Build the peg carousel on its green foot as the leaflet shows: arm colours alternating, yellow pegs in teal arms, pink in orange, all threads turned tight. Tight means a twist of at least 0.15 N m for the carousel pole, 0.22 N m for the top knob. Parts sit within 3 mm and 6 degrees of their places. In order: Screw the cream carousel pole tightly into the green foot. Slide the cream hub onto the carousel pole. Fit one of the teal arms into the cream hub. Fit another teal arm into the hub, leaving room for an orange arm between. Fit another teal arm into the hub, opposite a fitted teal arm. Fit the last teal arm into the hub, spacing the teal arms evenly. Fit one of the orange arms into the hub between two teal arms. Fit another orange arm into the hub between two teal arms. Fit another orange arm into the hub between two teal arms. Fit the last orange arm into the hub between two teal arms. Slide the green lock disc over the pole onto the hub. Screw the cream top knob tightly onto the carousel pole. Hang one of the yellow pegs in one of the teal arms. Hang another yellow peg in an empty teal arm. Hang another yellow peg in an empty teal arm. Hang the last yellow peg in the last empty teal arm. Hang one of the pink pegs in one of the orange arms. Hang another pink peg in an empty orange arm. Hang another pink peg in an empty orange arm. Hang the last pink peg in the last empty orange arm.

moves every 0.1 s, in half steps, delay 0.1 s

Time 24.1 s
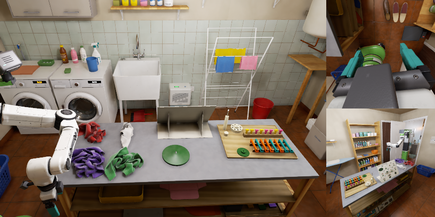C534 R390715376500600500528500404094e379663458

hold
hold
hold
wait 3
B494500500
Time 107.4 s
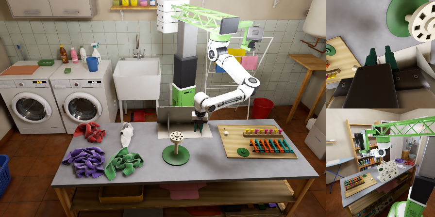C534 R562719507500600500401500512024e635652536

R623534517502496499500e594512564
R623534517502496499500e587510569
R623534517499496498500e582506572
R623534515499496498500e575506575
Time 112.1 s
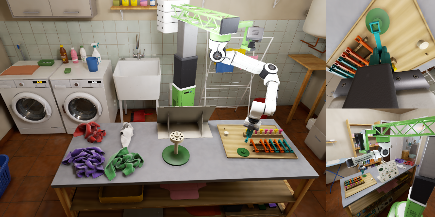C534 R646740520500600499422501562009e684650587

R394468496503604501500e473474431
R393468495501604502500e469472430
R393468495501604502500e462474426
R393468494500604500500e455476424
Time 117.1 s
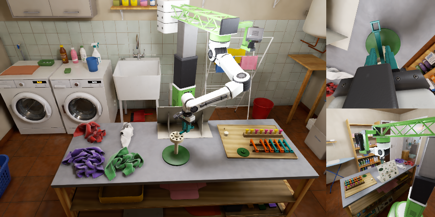C534 R540725515500600500566500425024e618641528

R502464499
R513462500
R528472503500494500500
R558490502500480500500
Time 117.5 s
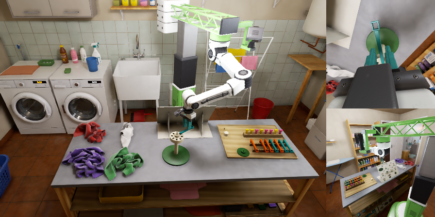C534 R542718515500600500566500425024e619636528

R585506502500464500500
R607518506500438500500e595498534
R618524506500414500500e598504544
R621526505500402500500e601510554
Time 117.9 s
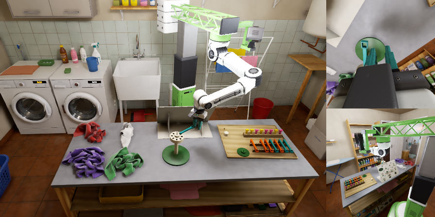C534 R561720516500600499588500453024e635635533

R624528506502400499500e600516562
R624526506502398499500e595512568
R624528506500398500500e589514574
R621528505500398500500e582516579
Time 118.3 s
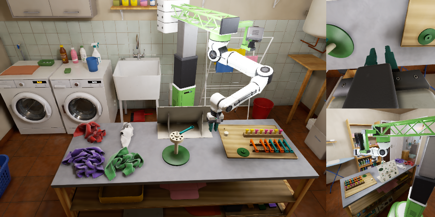C534 R585725517500600500598500518024e657638546

R621526505500400500500e573520582
R623526504499400498500e564518582
R622526507502398499500e556520583
R622526507500398500500e550516583
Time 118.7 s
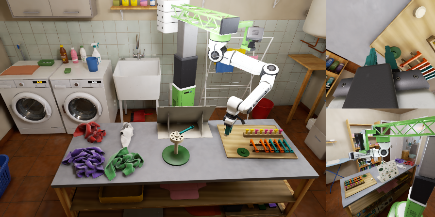C534 R615732518500600500551500586024e673642564

R624528506499400498500e540520578
R623528504500400500500e532522574
R621526505500400500500e527520569
R621526505500400500500e520520561
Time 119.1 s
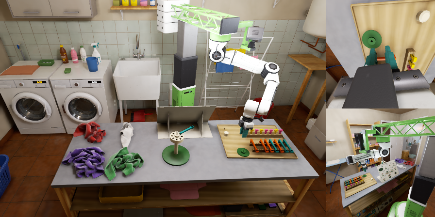C534 R638737519500600500487500599024e682646581

R621526505500398500500
R623526504499398498500
R622526507501400497500
R622528507500406500500e500524525
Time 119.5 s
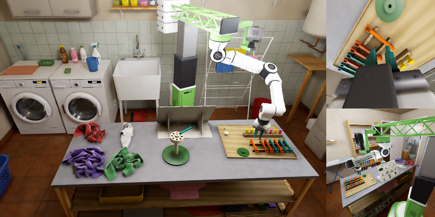C534 R668744520500600500416500555024e686652593

R619530506500416500500e496522514
R604530504499440498500e494522502
R583530503499466498500e492522494
R552528500499486498500
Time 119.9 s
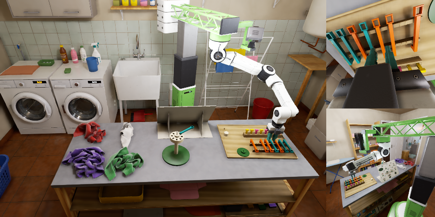C534 R692751522500600500400500504024e685657597

R525526500
R508516499
hold
hold
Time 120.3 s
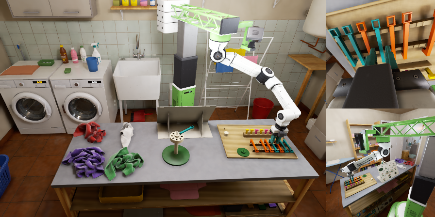C534 R698755522500600500400500500024e683661595

R498498501
hold
R500508500
R499524498
R497532499
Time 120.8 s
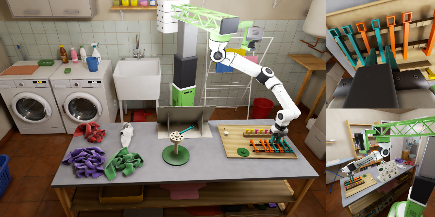C534 R697755522500600500400500500024e683661595

R497526499
R500518500500500500476
hold
R500502500
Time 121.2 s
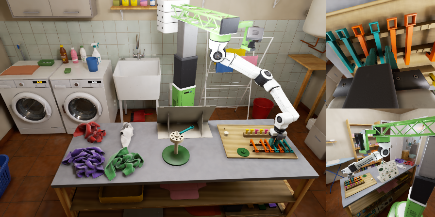C534 R697761521500600500400500500024e681665593

R500500500
hold
hold
hold
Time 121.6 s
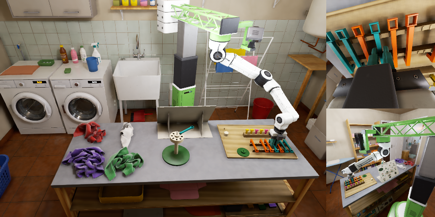C534 R697762521500600500400500500011e681665593

hold
hold
R500478500
R500456500
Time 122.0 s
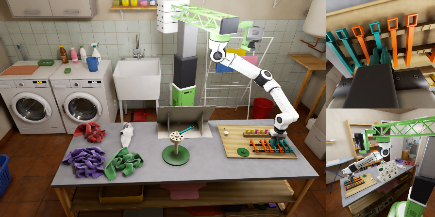C534 R697762521500600500400500500009e681665593

R498446501e517466513
R494446500e516464512
R473452500500502500500e515466514
R446458501501506502500e513472513
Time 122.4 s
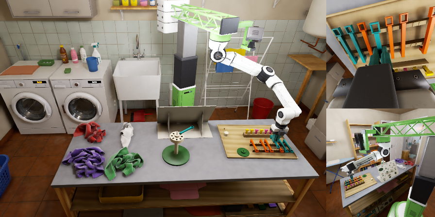C534 R697752521501600500400501500009e684659596

R413462499501518502500e510474505
R392460497500530500500e508472498
R377462498500542500500e505472488
R373464497501550502500
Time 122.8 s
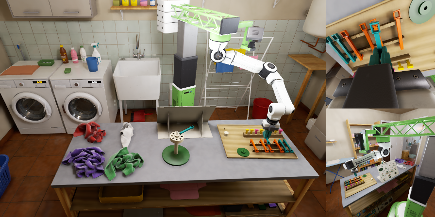C534 R677742521501600499401501517009e686652597

R370466496503554501500
R370466496502554499500e491480452
R371466497500554500500e487478445
R372466499501554502500e480482437
